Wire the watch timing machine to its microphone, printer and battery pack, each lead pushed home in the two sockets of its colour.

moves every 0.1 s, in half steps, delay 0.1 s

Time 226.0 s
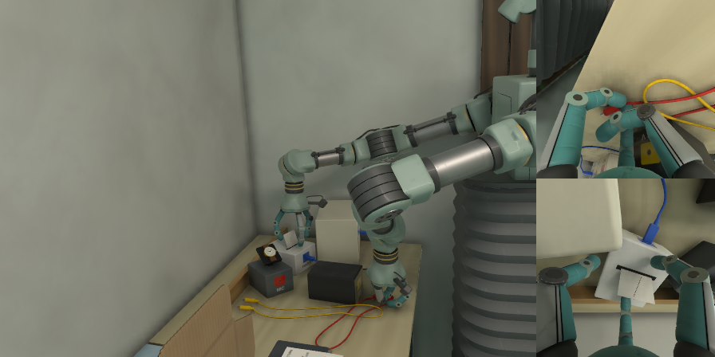C514 R512633593497600497427495432080t500451647i541524646m458525646e585566600 L564656518503598519432516429015t500472599i509497631m491497631e547559450

hold
hold
hold
hold
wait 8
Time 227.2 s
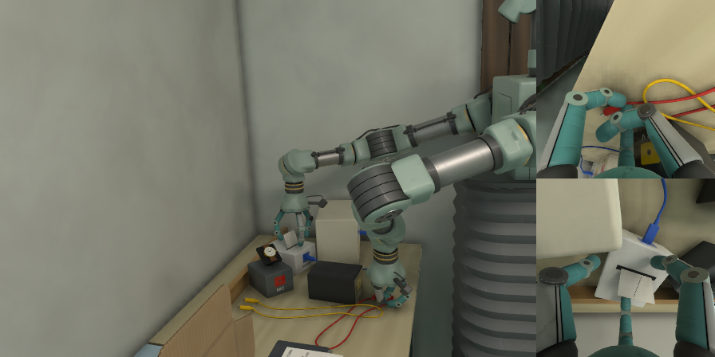C514 R512633593497600497427495432080t500451647i541524646m458525646e585566600 L564656518503598519432516429015t500472599i509497631m491497631e547559450

hold
hold
hold
hold
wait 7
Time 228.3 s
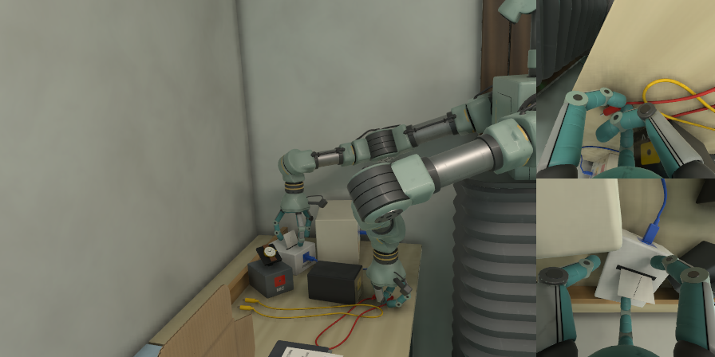C514 R512633593497600497427495432080t500451647i541524646m458525646e585566600 L564656518503598519432516429015t500472599i509497631m491497631e547559450

hold
hold
hold
hold
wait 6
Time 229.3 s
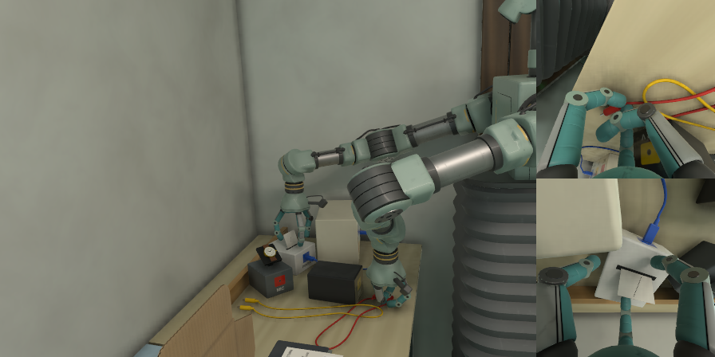C514 R512633593497600497427495432080t500451647i541524646m458525646e585566600 L564656518503598519432516429015t500472599i509497631m491497631e547559450

hold
hold
hold
hold
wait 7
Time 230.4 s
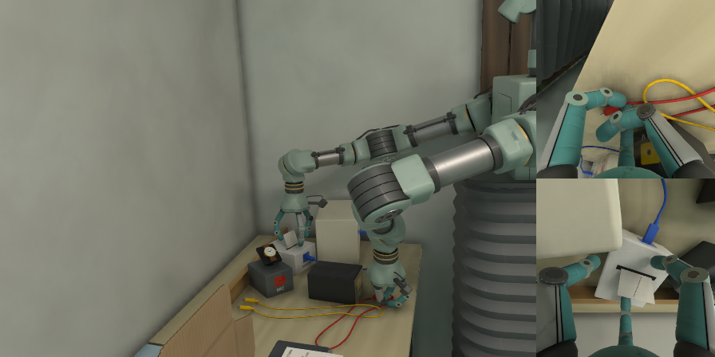C514 R512633593497600497427495432080t500451647i541524646m458525646e585566600 L564656518503598519432516429015t500472599i509497631m491497631e547559450

hold
hold
hold
hold
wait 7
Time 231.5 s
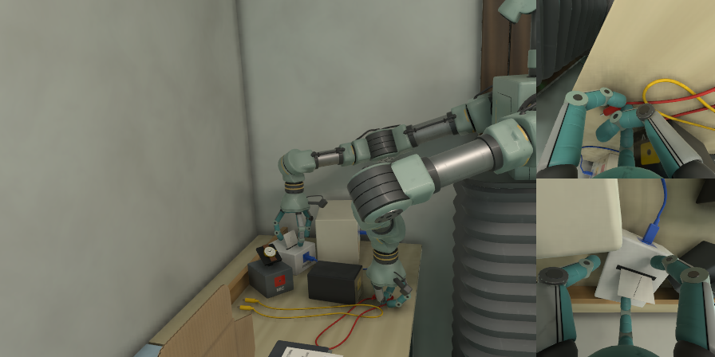C514 R512633593497600497427495432080t500451647i541524646m458525646e585566600 L564656518503598519432516429015t500472599i509497631m491497631e547559450

hold
hold
hold
hold
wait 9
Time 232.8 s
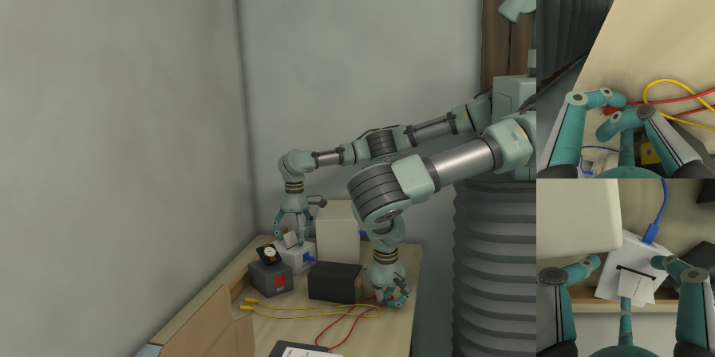C514 R512633593497600497427495432080t500451647i541524646m458525646e585566600 L564656518503598519432516429015t500472599i509497631m491497631e547559450

hold
hold
hold
hold
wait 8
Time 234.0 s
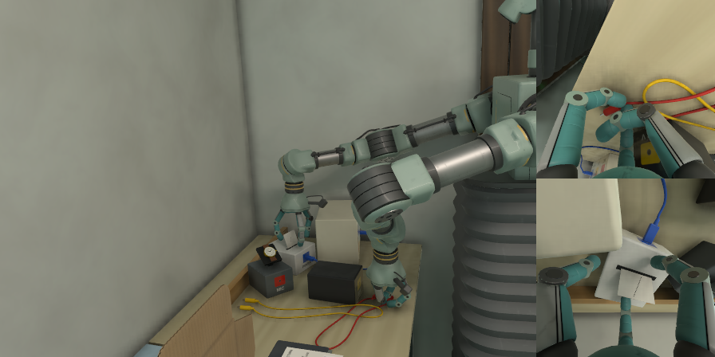C514 R512633593497600497427495432080t500451647i541524646m458525646e585566600 L564656518503598519432516429015t500472599i509497631m491497631e547559450

hold
hold
hold
hold
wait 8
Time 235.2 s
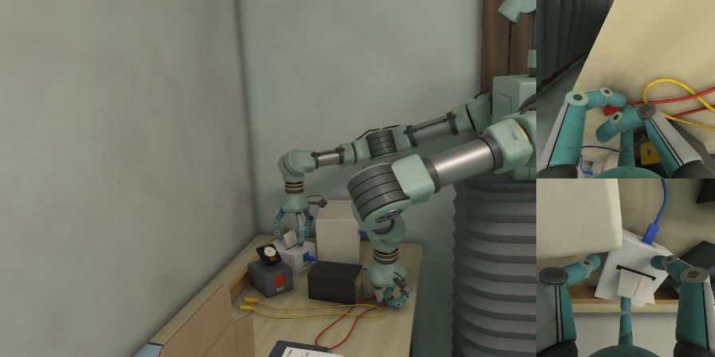C514 R512633593497600497427495432080t500451647i541524646m458525646e585566600 L564656518503598519432516429015t500472599i509497631m491497631e547559450

R503480505 L502472500
R502462512498502502500 L498444502500496500500
R496438511497504505500 L480414510500486498500
R494426501496506509500 L458400523498474498500
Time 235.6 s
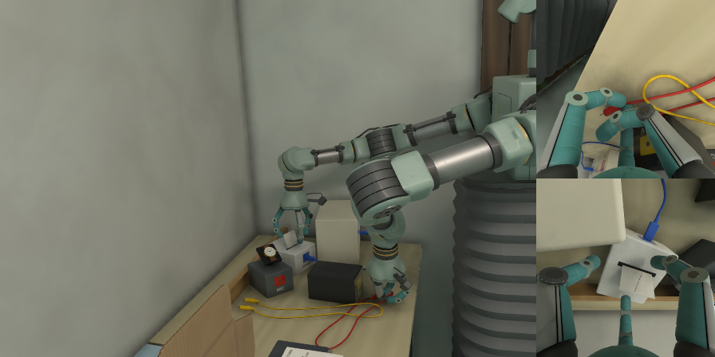C514 R512630594496600497427495432080t500451647i541524646m458525646e585565601 L564651518503598519432516428015t500472599i509497631m491497631e547557450

R485422477492508512500 L431398541497460497500
R479428449489512517500 L409404554497448495500
R471446422486514519500 L383424555496436493500
R466464407484516522500 L365448547496428493500
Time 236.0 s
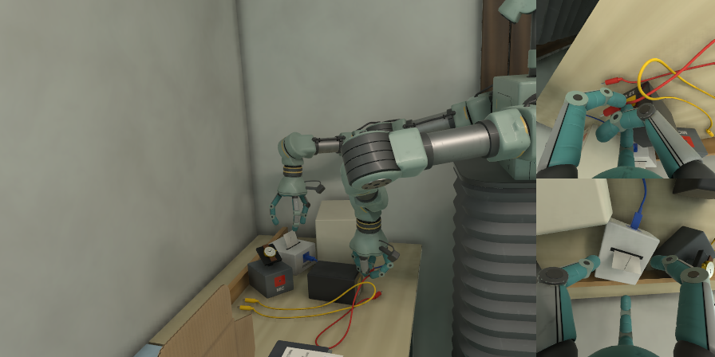C514 R509619590489599493424487436080t500451647i541524646m458525646e585561605 L553636524501598518450516415015t500472599i509497631m491497631e545544452

R462482398484518522500 L351472531499422494500
R462494396484518522500 L344488517501422494500
R462506396484516522500 L341498495501422494500
R465518403484514522500 L344502478501424496500
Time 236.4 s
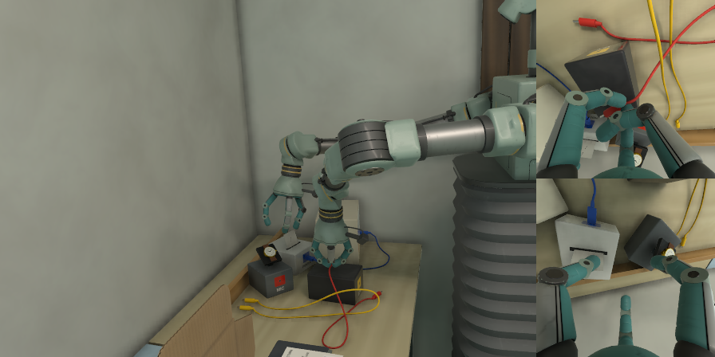C514 R502616574476596486421473446080t500451647i541524646m458525646e584562602 L529631530498599516490516402014t500472599i509497631m491498631e544539458

R471534420485512517500 L353504464501432496500
R481550441489510515500 L363502460502440498500
R488558464492506510500 L379500468502454498500
R496560480495504507500e502526473 L396500481500466500500
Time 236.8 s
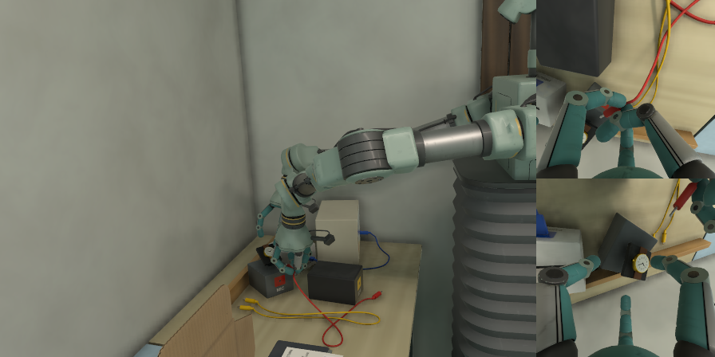C514 R496622561466592481420461454080t500451647i541524646m458525646e584568596 L505632525495599516528516405015t500472599i509497631m491498631e544544461

R500552490 L427510493500478500500
R503544495 L456522497
R504528499 L483522497
hold
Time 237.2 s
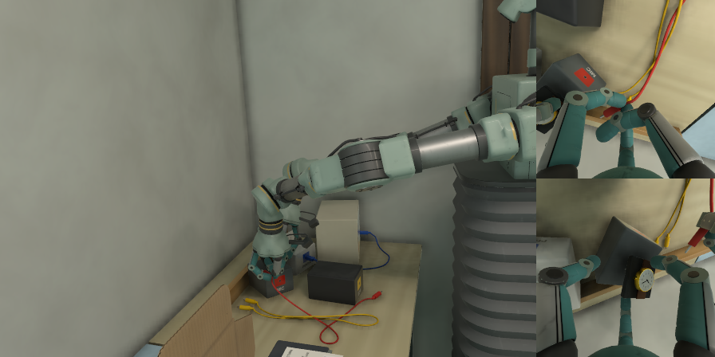C514 R496631559464591480421459455080t500451647i541524646m458525646e585572593 L492635523494599515539516410015t500472599i509497631m491498631e546550469

hold
hold
hold
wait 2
R504496501
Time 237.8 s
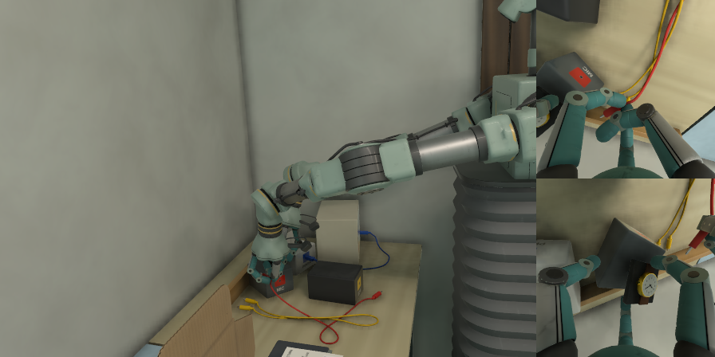C514 R496632559464591480421459455081t500451647i541524646m458525646e585573592 L492636523494599515540516410015t500472599i509497631m491498631e546552470

R502496502
L506494499
hold
R504496501
L504496499
hold
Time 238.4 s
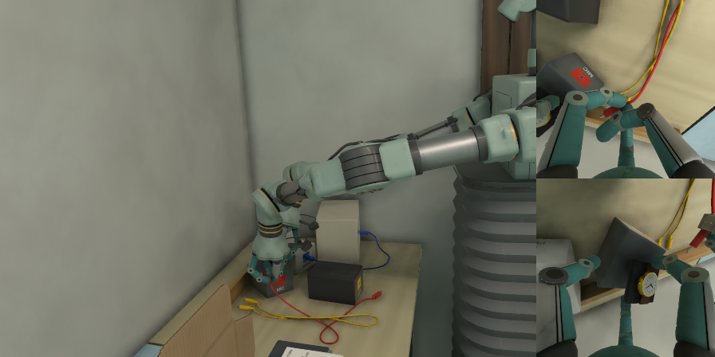C514 R495632560464591480421459455081t500451647i542524646m458525646e585572592 L492636523494599515540516410014t500472599i509497631m491498631e546552470

L506498501
R504500499 L522510510500502500500
R506504499 L541522518500504500500
R506508499 L556536525498506500500
R506510499 L563540528498508500500e504514509
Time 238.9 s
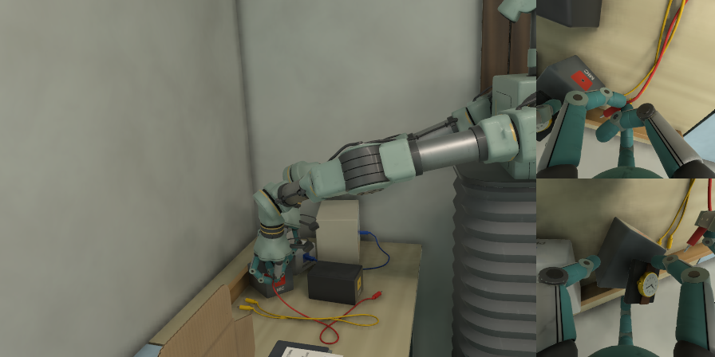C514 R495632560464591480421459455081t500451647i542524646m458525646e585573592 L494637524494599515539516409015t500472599i509497631m491498631e546552470

R504510499 L561540528e504512518
R503510497 L553536528500506500500e505514522
R505510497 L538530525e507522523
R505508497 L523522520
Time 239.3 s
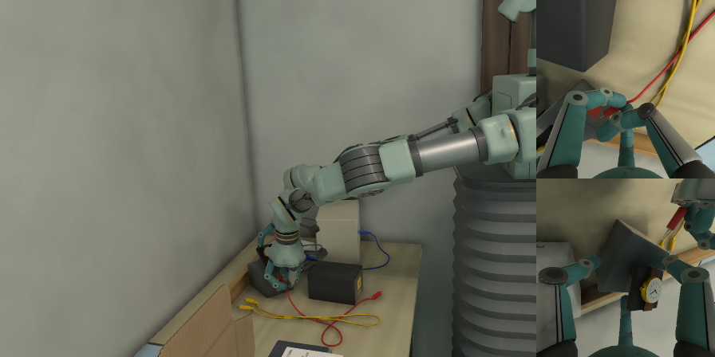C514 R496635560464591480421459455081t500451647i542524646m458525646e585574591 L503644529494599515535516408015t500472599i509497631m491498631e546553471

R505506497 L513514512
hold
hold
hold
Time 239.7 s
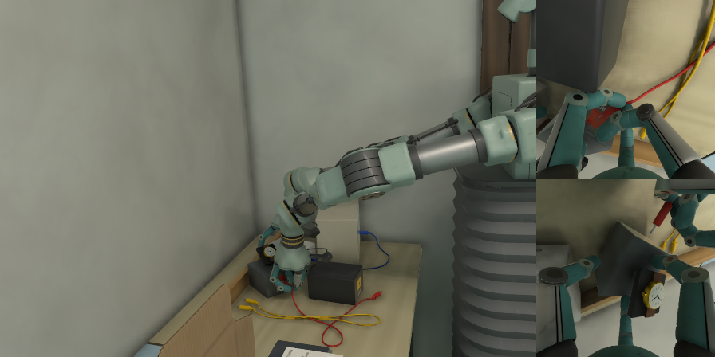C514 R496636559464591480421459455081t500451647i542524646m458525646e585574590 L505648531495599515535516408015t500472599i509497631m491498631e547555473

hold
L498494502500504500500
L495494505498506500500
R504498501 L493494508
L496498509
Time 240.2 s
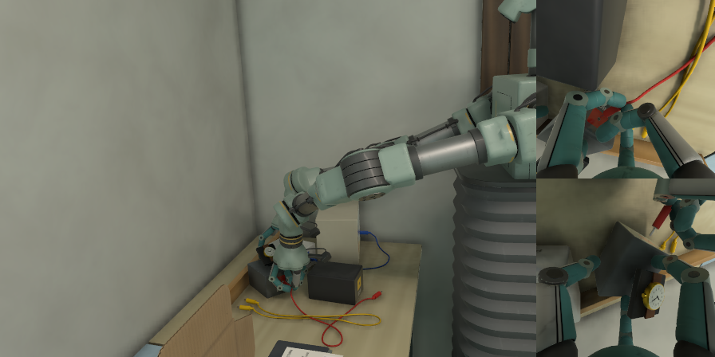C514 R496636559464591480421459455081t500451647i542524646m458525646e585574590 L505647532495599515533515407015t500472599i509497631m491498631e547556474

L495500505
R504498499 L497502505
L497498505
R504500499 L499496506
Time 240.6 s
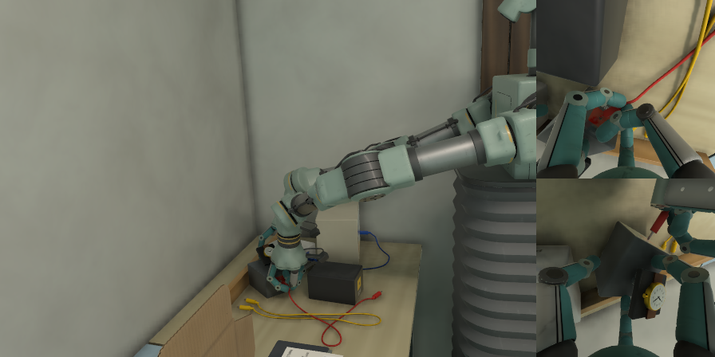C514 R496637559464591480421459455081t500451647i542524646m458525646e585574590 L503648533495599514532515407015t500472599i509497631m491498631e548557476

L498492509
L500490508
L500490508
R504498499 Lt500500501
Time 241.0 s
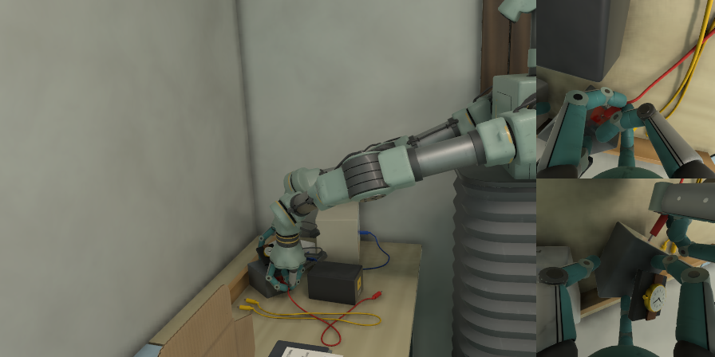C514 R496637559464591480421459455081t500451647i542524646m458525646e585575590 L503648534495599514532515407014t500472599i509498631m492499631e549558478

hold
Lt500500502
hold
Lt500501498
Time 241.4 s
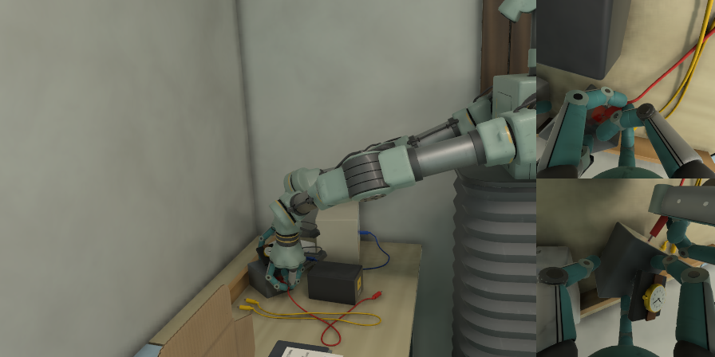C514 R496637559464591480421459455081t500451647i542524646m458525646e585575590 L502647534495599514532515407014t500472601i509499630m492500630e549558479

R506504501 L501494504504500501500t500501498m506498497
R509516502 L499494506509500504500
R513524501 L496494511518500506500
R516532499 L494496518527500511500
R518534496i501498501m501498501 L488496523531500512500
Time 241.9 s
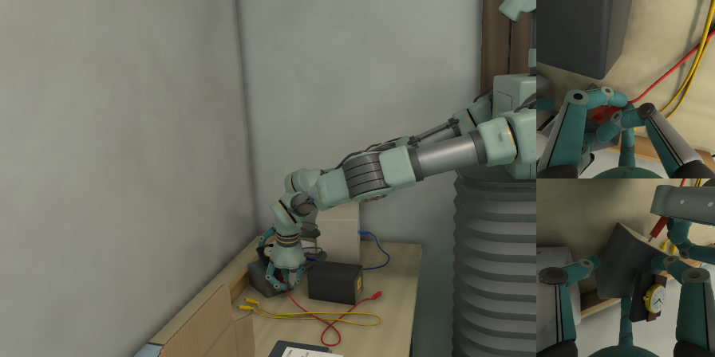C514 R496637559463591479421458455082t500451647i541526646m457526646e585575590 L502647535494598518532519407014t500473599i509499630m492500630e548558476

R517532494m502496501 L487498525531500510500
R515530493i503496502m503494501 L485498528524500507500
R514530491i503496502m505492501 L486496530
R514530489i505495503m506491501 L487496533t500499502
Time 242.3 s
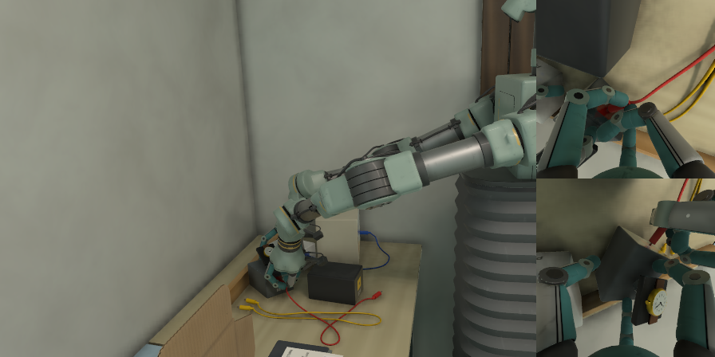C514 R497638559461590479422456456084t500451647i538529645m454530646e587577592 L501647537489594531531533411014t500473599i510501629m492503628e548560470

R514530489i507494503m509490501 L486494538t500500499
R512530489i509493503m511489500 L487496535
R512530491i511493503m513488500 L488494529i495496500
Ri514492503m515487500
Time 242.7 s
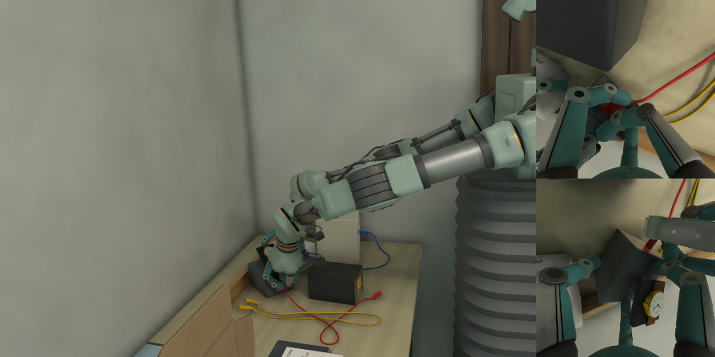C514 R498638558461590479422455456084t500451647i533529646m450529647e587578592 L499647539488593534530536412017t500473598i511506627m494508626e549562472

Ri516492502m517487499 Lm502493502
Ri518492502m518487499
Ri519492502m518488498
Ri520492501m517488498
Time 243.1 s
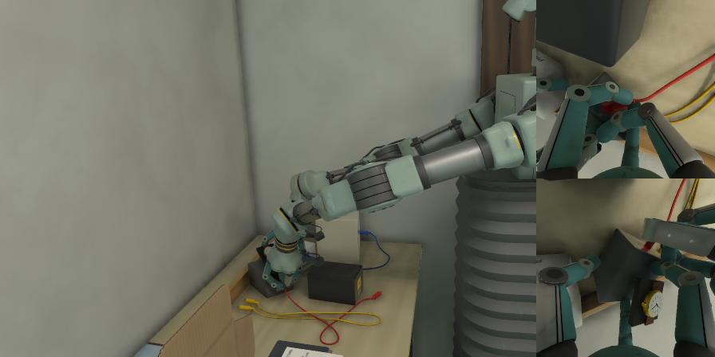C514 R498638558460589479422455456080t500451647i533528646m454526647e587578592 L499647540488593535530537412020t500473598i512509625m494511624e549563474

Ri521491501m517488498
Ri522491501m517487498
R514532489i522490501m517487498 L495496524
Ri523490501m517486498 L495498526
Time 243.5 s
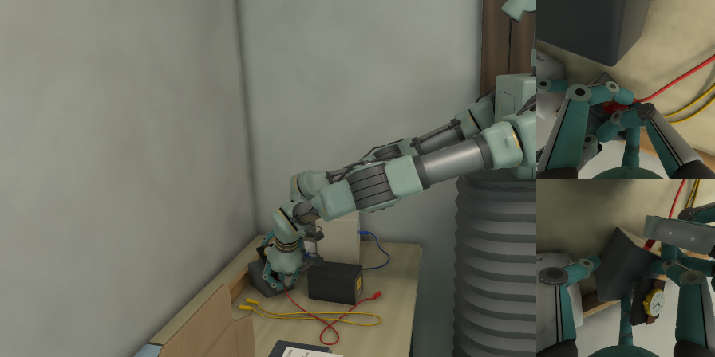C514 R498638558460589479422455457080t500451647i536528646m456526646e587577592 L499648540488593535530537412020t500474598i512509625m494511624e549563474

R516534486i524490500m517486498 L494498530
R517534486i525489500m517486498 L494500532
Ri526489500
Ri526489499 L494498530
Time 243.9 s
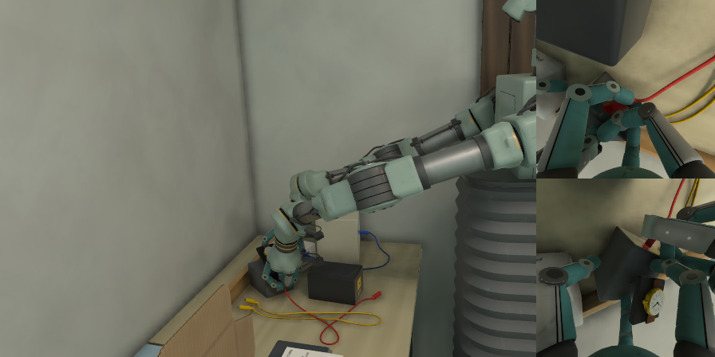C514 R498638558460589480421455457078t500451647i537527646m459524646e587577592 L498648541488593535530537412021t500474598i513510624m494512623e549563475

Ri527488499
Ri528488498m514487498
Ri529488498
Ri530488498
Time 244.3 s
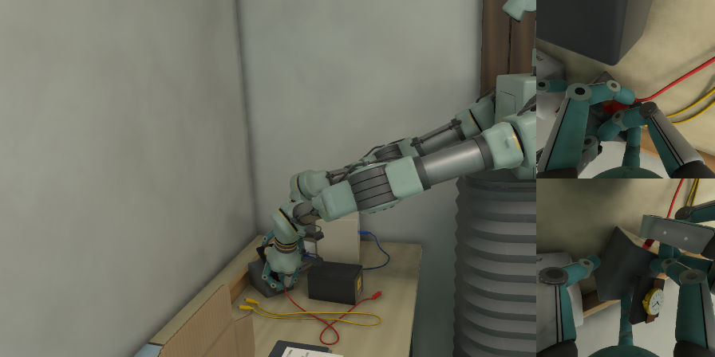C514 R498637558460589480421455458078t500451647i538526647m460524646e587577592 L498648541487593535530537412021t500475599i513511624m494512622e550564475

R516534486i530487497m513488498 L497494523
R510530492i530487497 L501492512
R507526496i531487497m512488499 L505490503
R504520499 L509490494
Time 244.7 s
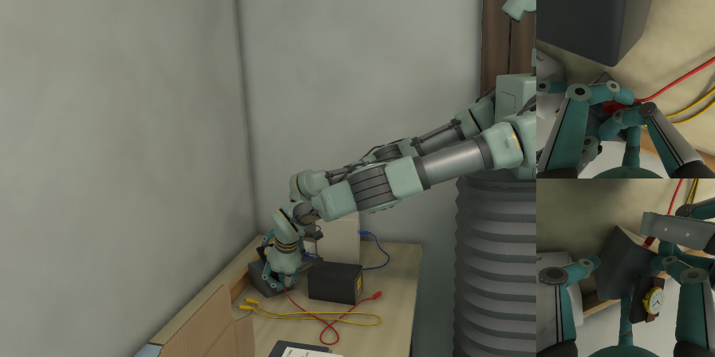C514 R497637558460589479421455458078t500451647i542524646m461523646e587577592 L499648541487593535530537412020t500475600i513510625m494511623e549563474

R504518501i526489497m508490499 L510490492m502494503e492484483
R506518499i521489496m505491499 L509492494t500498498e494486493
R507518496i513494497m502491500 L506492499t500498499i494497500m503498500
R507516496i505499499m500492501 Lt500498500i494498498m504499498
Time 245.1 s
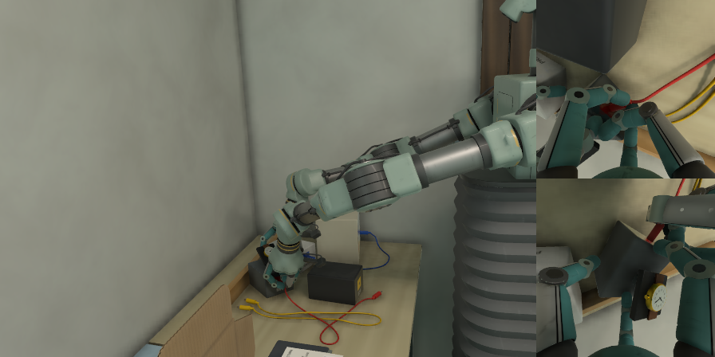C514 R496637560462590480421457456086t500451647i564512644m466521645e586576591 L500647539487593536530538412015t500474599i511504628m493506627e548561470

Ri486507503m499493502 Lt500499502i495499498
R508516498i482508503m498494502
Ri481509502m496494502 L502496502
Ri482508501m496495502
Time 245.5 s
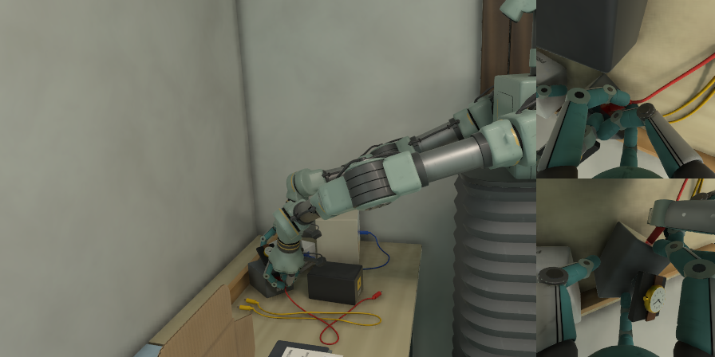C514 R496637559462590480422457455084t500451647i558514645m464521646e586576591 L500647539488593535530537412016t500472601i510503629m492506628e548560470

Ri481508501m496495502 Lt500514516i498495504m498493505
Ri481509501m496496502 L504496501t500551534i506489504m490487505
Ri482508500m496497502 L504496499t500564531i513484504m483482505
Ri482508500m496497502 L502492498t500539517i515484502m483481503
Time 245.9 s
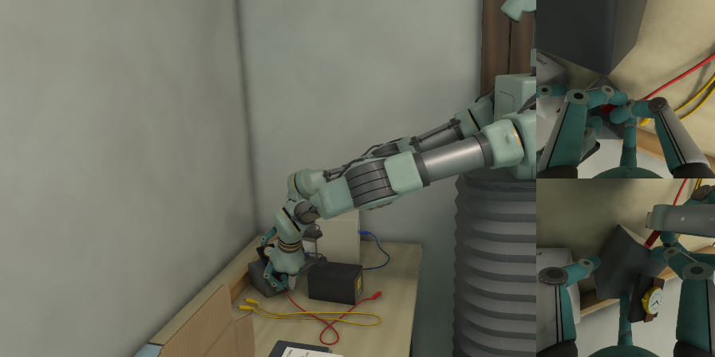C514 R497637558462590480422457454082t500451647i551517646m460521646e586576591 L501646538488593535530537412002t500499624i513498632m487500632e548560469

Ri481509500m496498502 L505496493t500521506i507490500m494490500
Ri481509500 L502478489t500501501i501498500m500497500
Ri479510499m496498502 L497454486t500496499i497502499m503499500
Ri478510499m496499502 L496436480t500495499m503500500
